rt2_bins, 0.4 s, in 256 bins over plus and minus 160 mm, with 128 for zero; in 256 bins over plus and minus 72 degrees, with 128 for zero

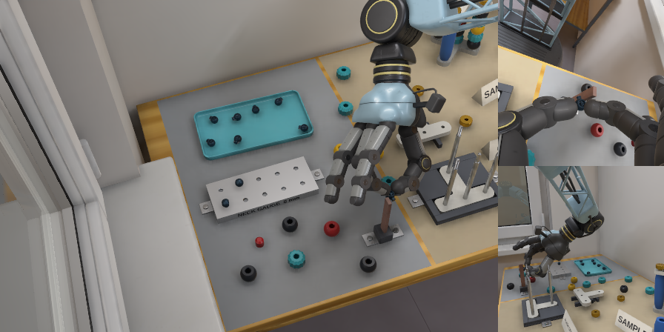R 506 184 874, -77 22 -60, -13 87 48, 7, tips 0 -17 158, 30 94 177, 0 14 161, -30 95 176. Base. Camera -47 462 1715, 62 -6 -78, -19 -98 -8

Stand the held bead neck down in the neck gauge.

0 128 127 127 135 128 132 255 128 128 128 128 128 128 128 128 128 128 128 128 128 128 128
